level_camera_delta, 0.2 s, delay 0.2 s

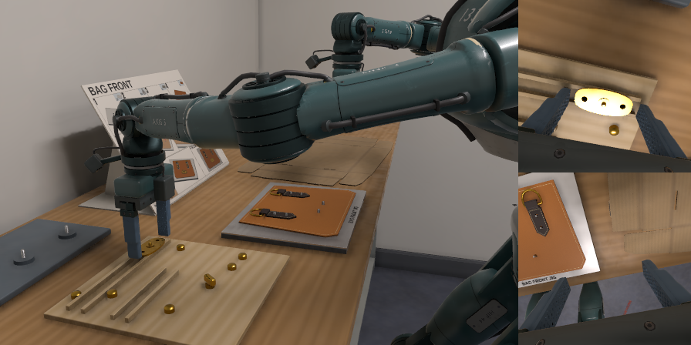R 195 204 1104, 0 100 0, 30 0 95, 92. L -187 340 758, 1 100 0, 32 0 95, 84. Base. Camera 371, 0 28 96, 100 1 0

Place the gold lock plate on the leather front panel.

R500500500 L499504500500500500500 B500500500
